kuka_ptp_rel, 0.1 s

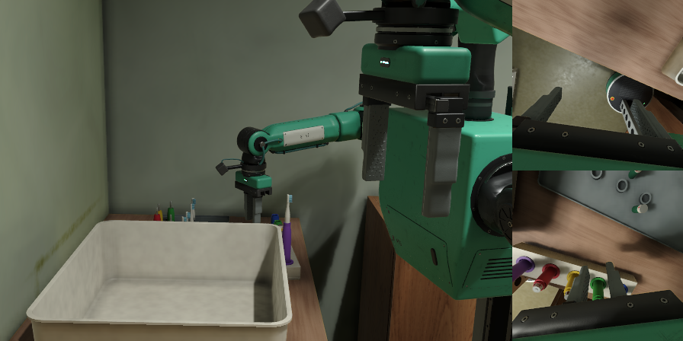R joints 92 110 -98 124 -94 85 -6, 316 -560 107, -1 0 -100, 35 -94 -1, 27. L joints 166 67 -134 97 118 -115 25, 433 488 474, 0 0 -100, 0 -100 0, 110. Torso joints 597. Base. Camera 685 968 606, -23 -95 -23, -97 23 2

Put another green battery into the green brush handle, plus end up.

R: PTP_REL {A1 -0.67, A2 -2.73, A3 -0.32, A4 -3.89, A5 0.24, A6 -1.22, A7 -1.15}
R: GRIP(27.0)
